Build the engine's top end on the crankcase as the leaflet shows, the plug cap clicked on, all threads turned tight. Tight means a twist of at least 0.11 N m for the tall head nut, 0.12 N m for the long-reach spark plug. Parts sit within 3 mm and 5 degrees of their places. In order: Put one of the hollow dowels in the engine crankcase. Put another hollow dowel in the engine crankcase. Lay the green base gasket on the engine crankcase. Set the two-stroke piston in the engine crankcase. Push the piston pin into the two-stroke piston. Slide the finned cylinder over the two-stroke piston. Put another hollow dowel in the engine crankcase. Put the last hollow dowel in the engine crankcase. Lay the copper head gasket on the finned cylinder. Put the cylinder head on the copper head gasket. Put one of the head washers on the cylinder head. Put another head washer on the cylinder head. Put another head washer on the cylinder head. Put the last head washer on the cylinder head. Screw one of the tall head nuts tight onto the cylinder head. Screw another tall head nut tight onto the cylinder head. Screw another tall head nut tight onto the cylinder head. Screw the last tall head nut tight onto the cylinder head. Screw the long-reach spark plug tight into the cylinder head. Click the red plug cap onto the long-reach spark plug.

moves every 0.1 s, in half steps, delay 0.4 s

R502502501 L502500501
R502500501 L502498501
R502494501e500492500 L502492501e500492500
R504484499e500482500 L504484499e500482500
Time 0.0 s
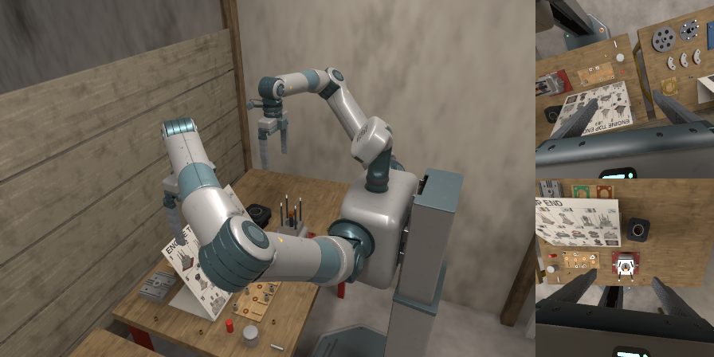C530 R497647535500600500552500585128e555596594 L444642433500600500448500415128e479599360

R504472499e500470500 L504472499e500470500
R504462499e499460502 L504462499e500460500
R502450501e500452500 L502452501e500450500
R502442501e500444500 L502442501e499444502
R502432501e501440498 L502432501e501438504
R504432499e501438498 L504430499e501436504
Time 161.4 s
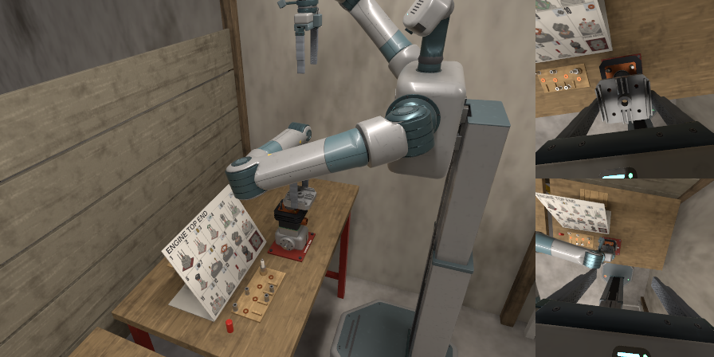C530 R529571559500600500541500591128e579520625 L518686527500600500541500591112e478616453

L467502514
L484502506
L495504503
L500508500
L502514499
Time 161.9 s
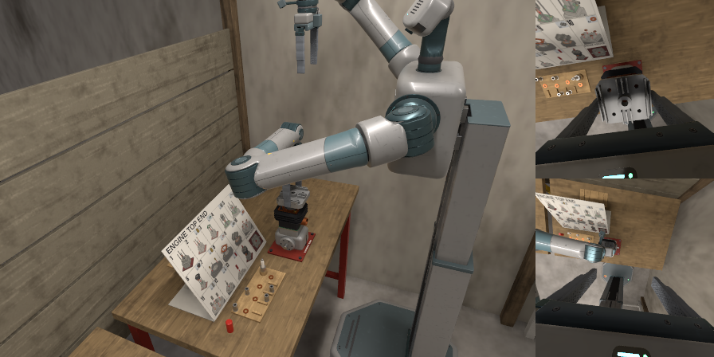C530 R529571559500600500541500591128e579520625 L511686530501600500541500591112e478616452

L502514499
L502512499
hold
hold
hold
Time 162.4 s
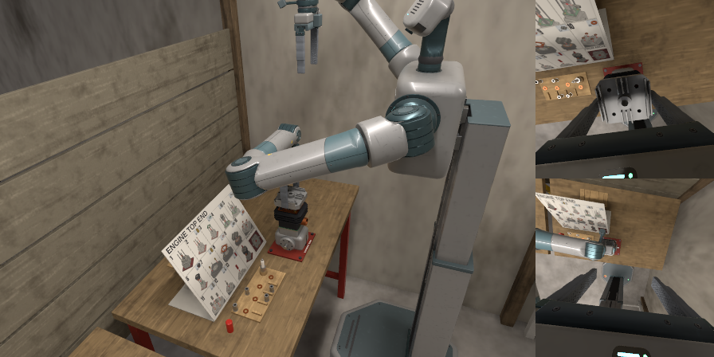C530 R529571559500600500541500591128e579520625 L509688531500600500541500591112e478616452

hold
L502504501
L502510501
L502516501
L502518499
L502518499
L502522499500500500500
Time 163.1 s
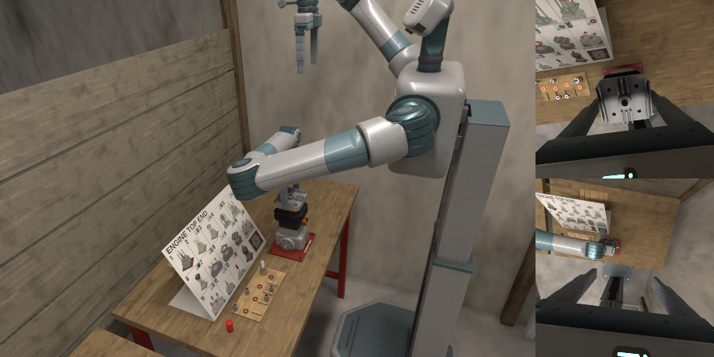C530 R529571559500600500541500591128e579520625 L509690531500600500541500591112e478617452

L502520499
L502514499
L504510499
hold
hold
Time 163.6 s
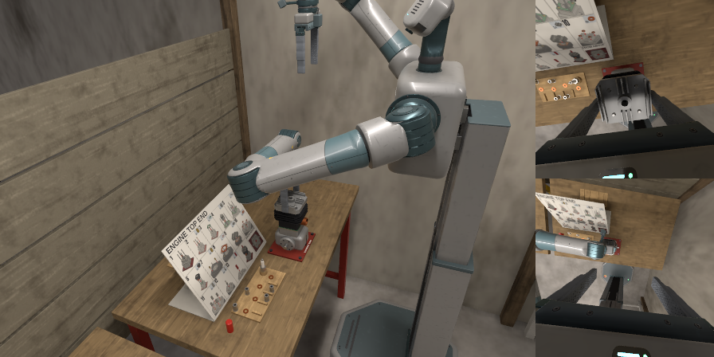C530 R529571559500600500541500591128e579520625 L509693531500600500541500591112e479620452

hold
L502504499499500502516
L502502499
hold
hold
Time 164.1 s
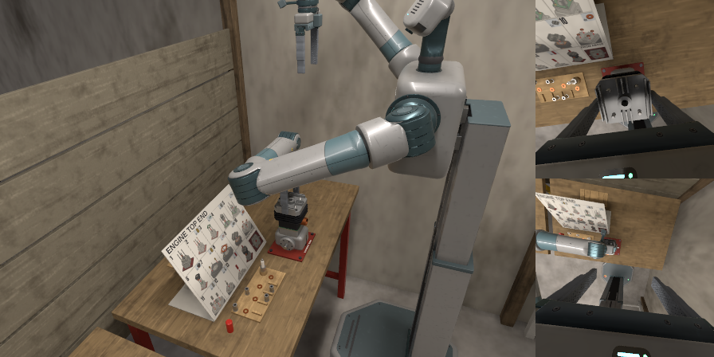C530 R529571559500600500541500591128e579520625 L509695531501600500541500591112e479621452

hold
hold
L502480501
L501458496
L491436479e488454478
L480430455500502500500
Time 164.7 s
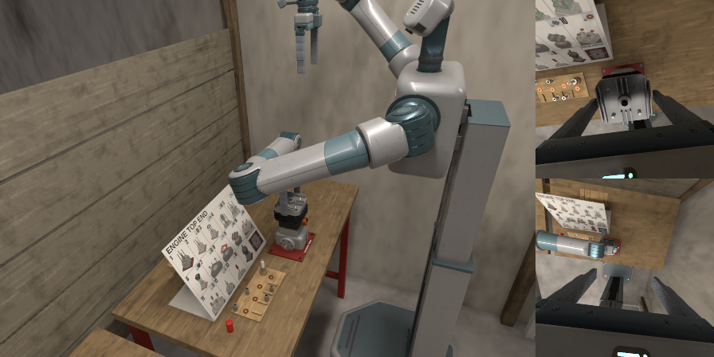C530 R529571559500600500541500591128e579520625 L509695531500600500541500591128e479621452

L464440423500512500500
L452458397500526500500
L444474380500538500500
L440484373500546500460
L441492371500552500460e529462354
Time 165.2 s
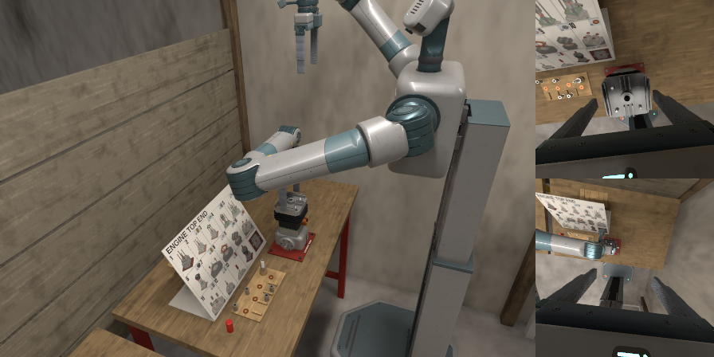C530 R529571559500600500541500591128e579520625 L508687529500600500541500591128e478616450

L440502373498554499460
L445526378498554499460
L449552388498554499460
L457584409500554500469
L468608429500552500500
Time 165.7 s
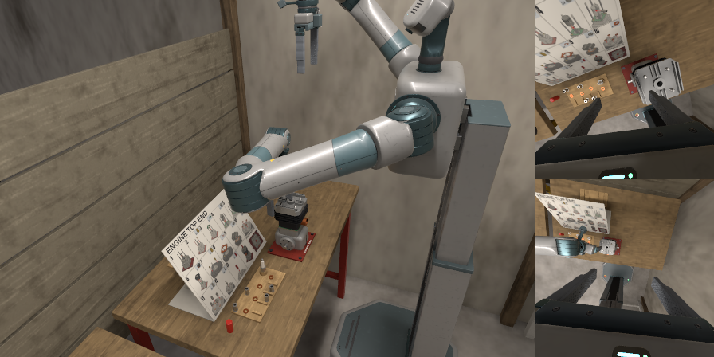C530 R529571559500600500541500591128e579520625 L498681507500600500561500579095e480608424

L478628452499548502500e522540473
L487638471499542502500
L496646486499530502500
L499650496
L501650498
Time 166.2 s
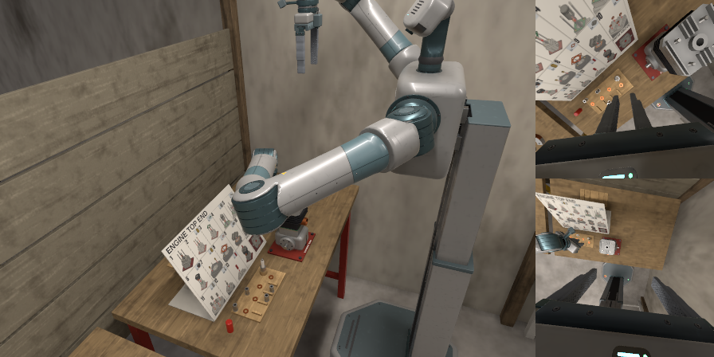C530 R529571559500600500541500591128e579520625 L488691487500600500585499553026e488608404

L502642499e508568531
L502618499
L504590501
L502556501
hold
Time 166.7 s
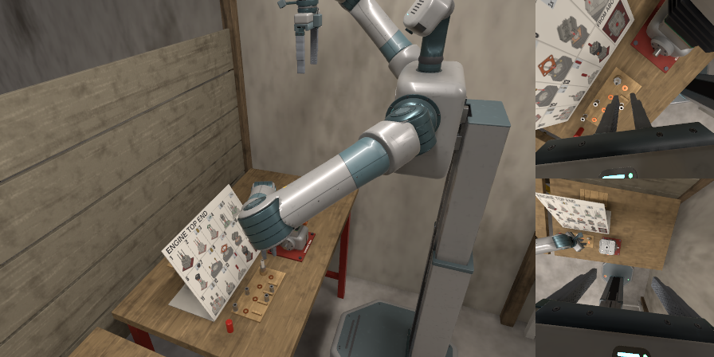C530 R529571559500600500541500591128e579520625 L486719483500600500594500535026e491619405

hold
hold
hold
hold
L502514499
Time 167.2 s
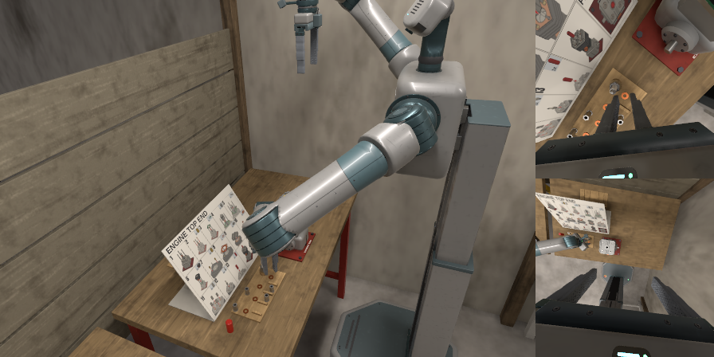C530 R529571559500600500541500591128e579520625 L487736483500600500594500535026e492628409

L503528497
L503538497
L504536499
L504526499
L502514501
hold
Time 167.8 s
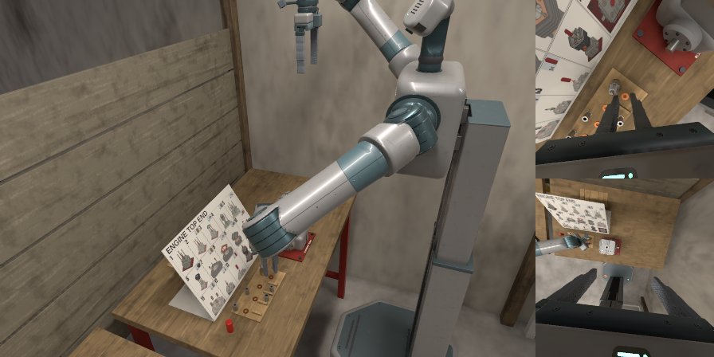C530 R529571559500600500541500591128e579520625 L486738483500600500594500535026e492629409

hold
hold
L502502501500500500474
hold
hold
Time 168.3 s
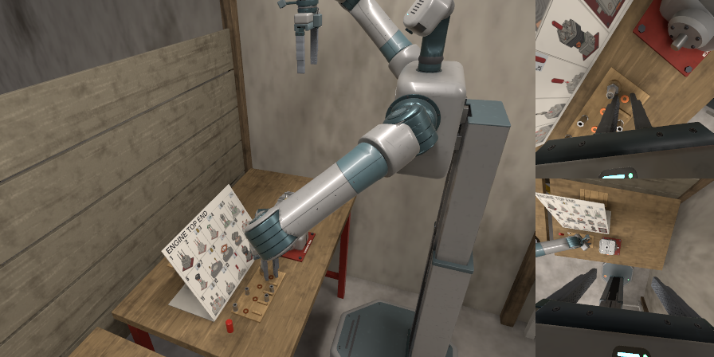C530 R529571559500600500541500591128e579520625 L487742483500600500594500535026e493631411

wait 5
L502502501
hold
hold
L502482501500502500500
L504458501500506500500
L507420506500518500500
L511392513500528500500e480438488
L522372527500538500500
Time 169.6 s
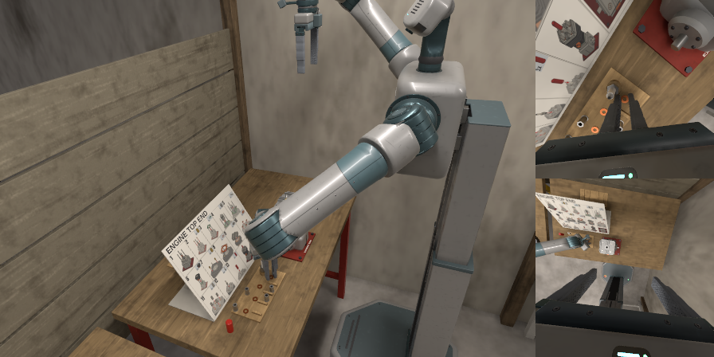C530 R529571559500600500541500591128e579520625 L487742483500600500594500535018e493631411

L532366542498542499500
L545372561498546499500
L556382574498546499500
L565392585498546499500
L571400593498546499500e458466596
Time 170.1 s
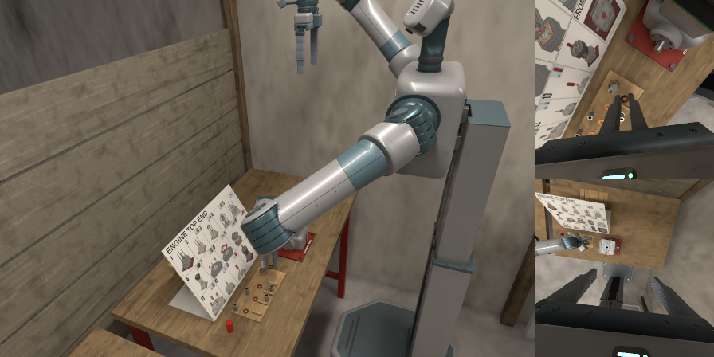C530 R529571559500600500541500591128e579520625 L488728485499600501597500524018e490624408

L574404598500546500500e458462611
L574408600500546500500
L572412597500546500500
L568418592500542500500
L556444574498534499500
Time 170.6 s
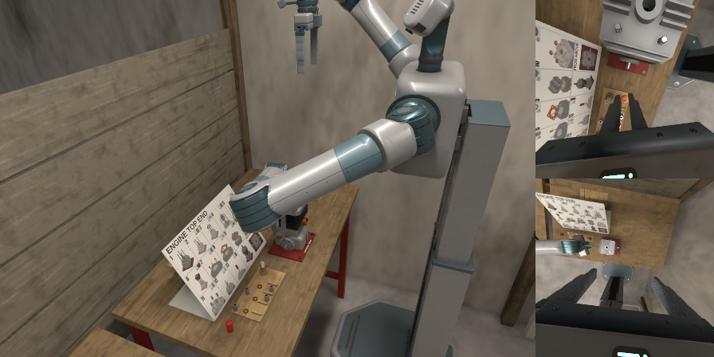C530 R529571559500600500541500591128e579520625 L497705499499600500600501494018e484615419

L547470563504526495500
L545484561
hold
hold
L512498510499500502500 B500500500
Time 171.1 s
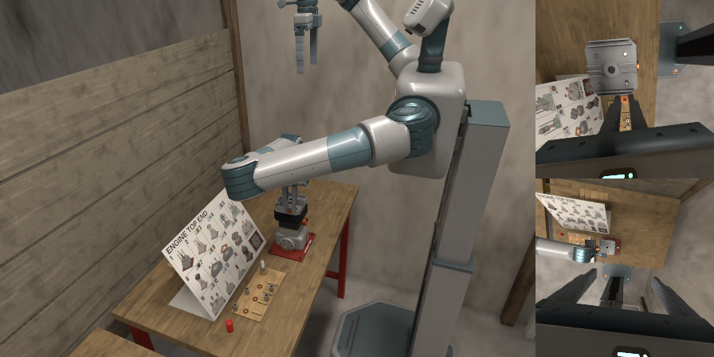C530 R528571558500600500541500591128e579520625 L507690513496600495594502465018e477608441

L511498512
hold
R507502504
hold
L513498514
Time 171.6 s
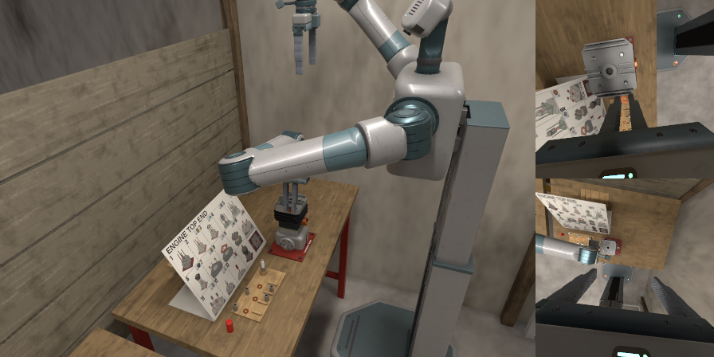C530 R528571557501600500541499591128e579520625 L507689513494599491592501460018e476607446

L511500512
L510500509
L507500506
hold
L503500503
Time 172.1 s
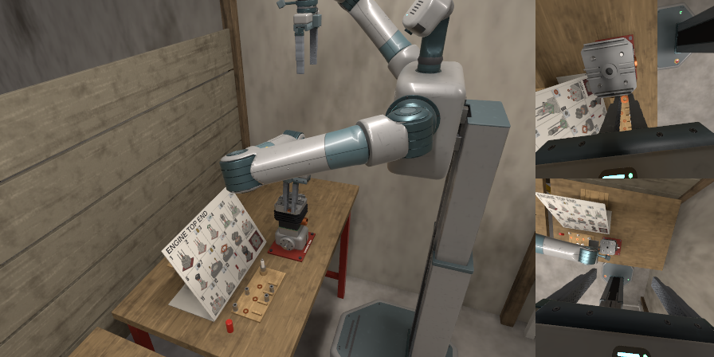C530 R528571558500600500541500591128e579520625 L507689513493599490591502460018e476607446

hold
L502502501
L501502498
L501506498
L501508498
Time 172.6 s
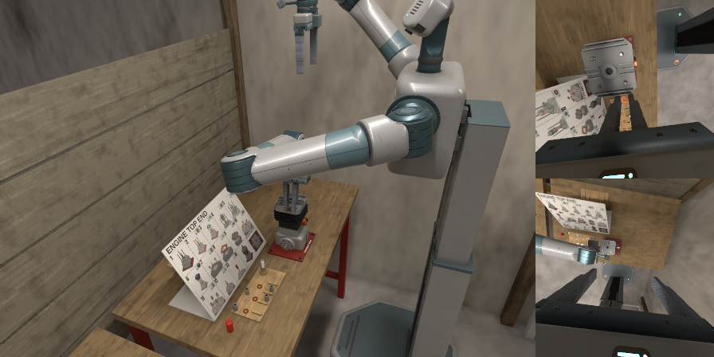C530 R528571558500600500541500591128e579520624 L508689513494599491591502459018e476607444

L499512496
L498512493
L497508489505500497500
L495504482510500493500
L492500477513500489500
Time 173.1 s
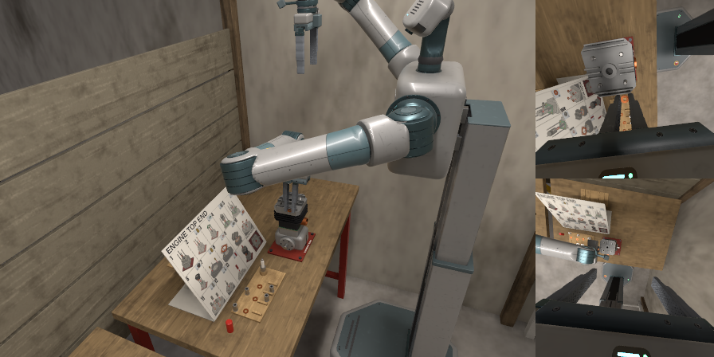C530 R529571558500600500541500591128e579520624 L508689513494600492591502460018e477607443

L491498474516502488500
hold
L497500489
hold
hold
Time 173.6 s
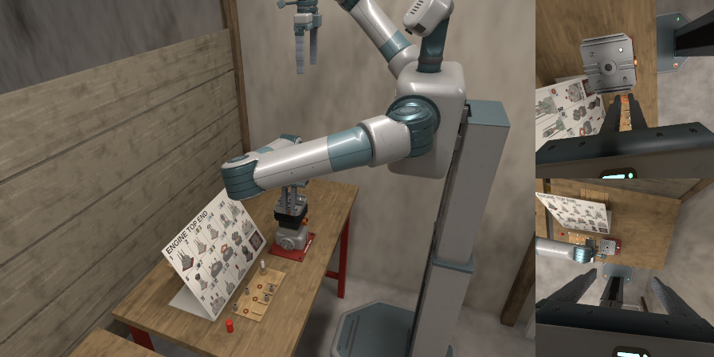C530 R529571558500600500541500591128e579520624 L506691511497600495592501460018e477608437

hold
hold
hold
L502500499
L502500499
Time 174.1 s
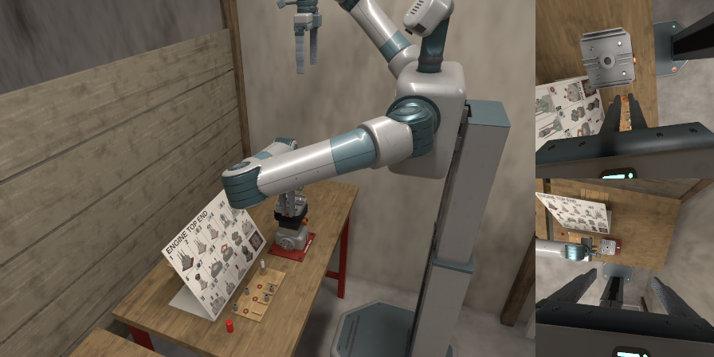C530 R529571558500600500541500591128e579520624 L505690509501600501591499459018e479608429

hold
L503500497
hold
L502500499
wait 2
L502486501
L505472504
L515462521
L527462543
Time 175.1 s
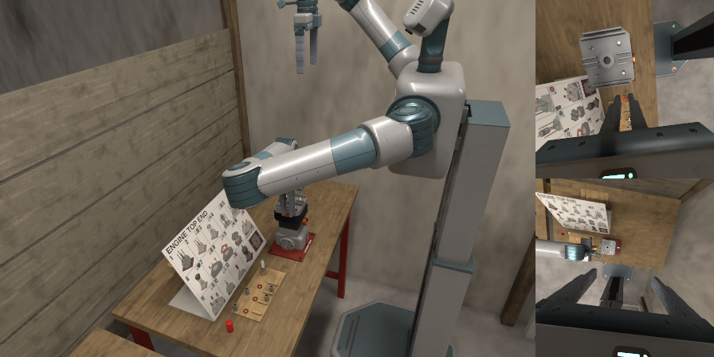C530 R529571558500600500541500591128e579520624 L505690508501600501591499459018e479608429

L538476563
L543494570e488502592
L536514558
L526524539
L516522517
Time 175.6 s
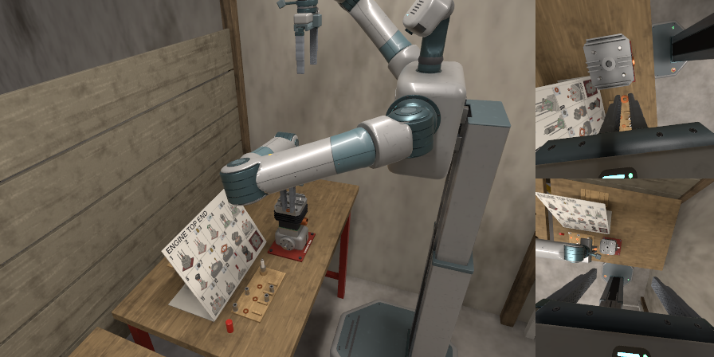C530 R529571558500600500541500591128e579520624 L507685511501600501591499459018e478606432

hold
hold
hold
L502502501
L502502501499500502500
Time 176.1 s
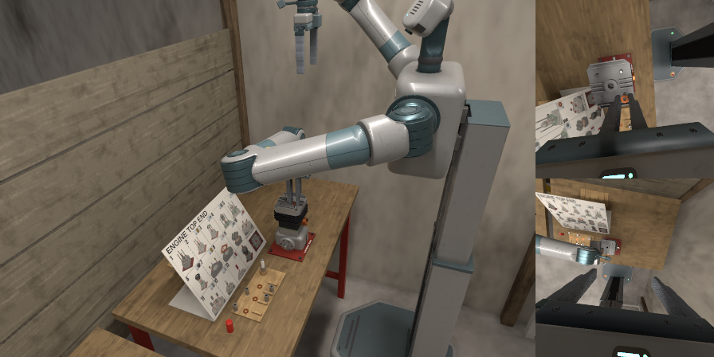C530 R529571558500600500541500591128e579520624 L513686521501600500591499459018e476607445

hold
hold
hold
L502504499
L502506501
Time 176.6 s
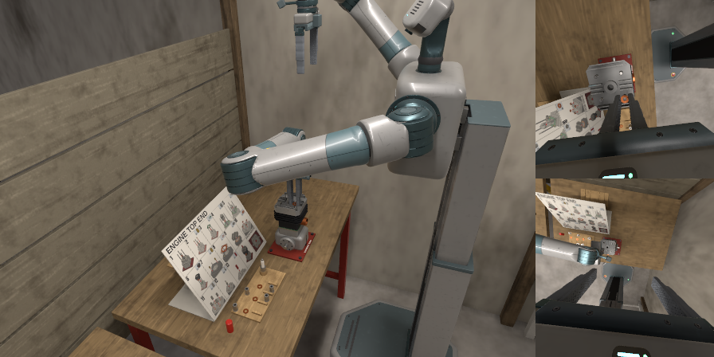C530 R529571558500600500541500591128e579520624 L513687521501600500591500459018e476608445

L502512501
L502514501
L502516499
L502518499
L501518498
L501516498
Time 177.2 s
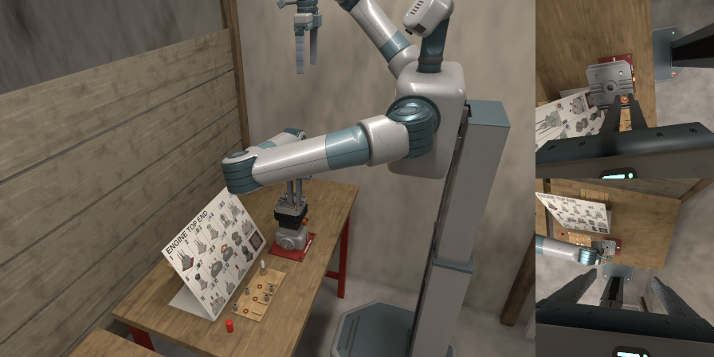C530 R529571558500600500541500591128e579520624 L513688521500600500591500459018e477608445

L502512499
hold
hold
hold
L502502501500500500510
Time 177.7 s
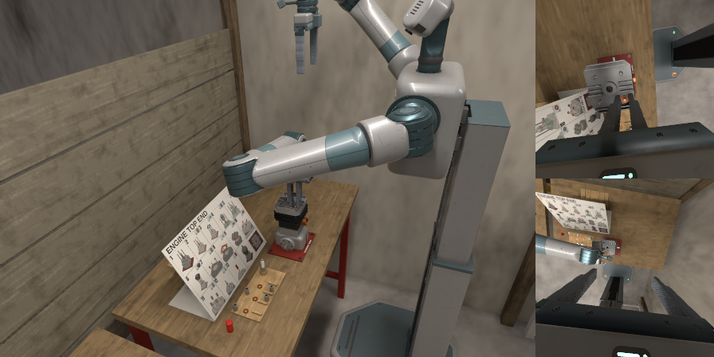C530 R529571558500600500541500591128e579520624 L513691521500600500591500459018e477610445

L502502501500500500507
hold
L500500500
hold
hold
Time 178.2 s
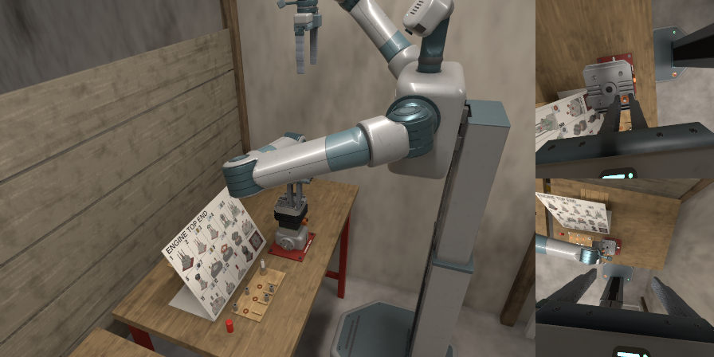C530 R529571558500600500541500591128e579520624 L513692521500600500591500459028e477611445

L502500499
L502498499
L502480499
L499462496500496500500
L482452474500488500500
L463458448500480500500
L440482419500474500500
L427508398500470500500e520486369
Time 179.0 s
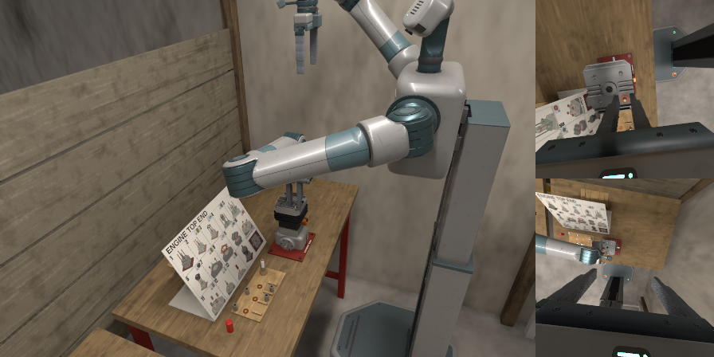C530 R529571558500600500541500591128e579520624 L513691521500600500591500459025e477611445

L418528387500468500500e530492359
L415538382500468500500
L413544382500468500500
L414548384500466500500
L418560387500466500500
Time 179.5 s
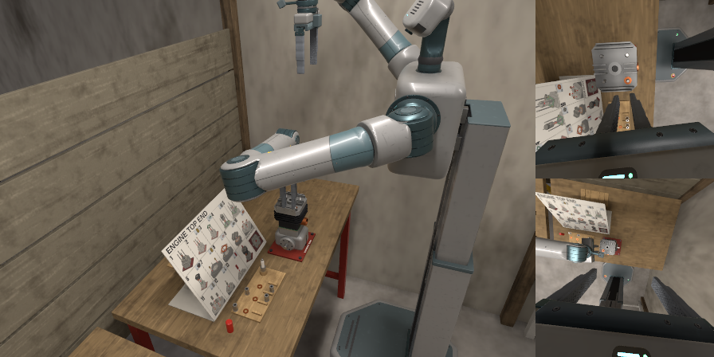C530 R529571558500600500541500591128e579520624 L507685513500600500595500469025e478606431

L422574395499466502500
L432594408499468502500e539524434
L443610422499468502500e530532459
L457626440499468502500e519540483
L469638456499468502500
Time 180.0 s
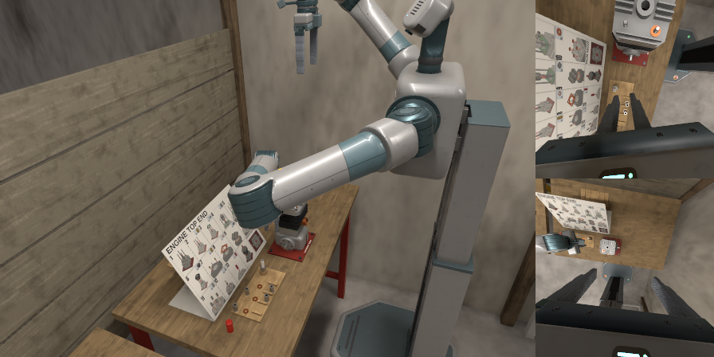C530 R529571558500600500541500591128e579520624 L489693489501600501600499492025e486606406

L482642474499474502500
L492636485499480502500
L498614493
L501588498
L502554499
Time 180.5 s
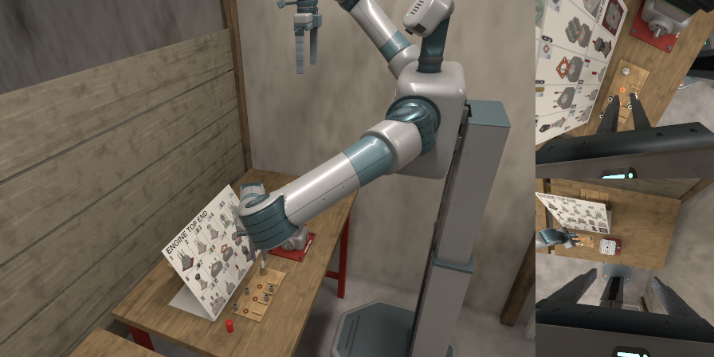C530 R529571558500600500541500591128e579520624 L478714474501600501599499514025e492613398

hold
hold
hold
hold
hold
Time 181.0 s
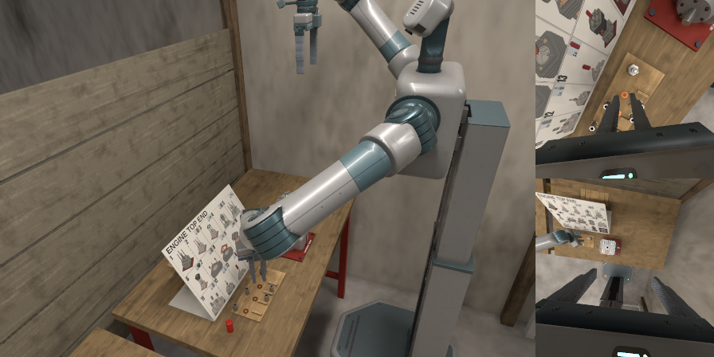C530 R528571558500600500541500591128e579520624 L476734472500600500597500523025e493623402

hold
L501500502
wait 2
L501514502
L500528500
L502538499
L501536498
L502526499
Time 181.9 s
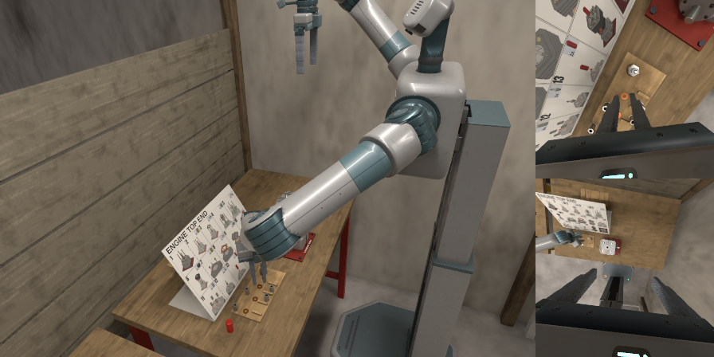C530 R529571558500600500541500591128e579520624 L476736473500600500597500523025e493624402

hold
hold
hold
hold
L502502501500500500476
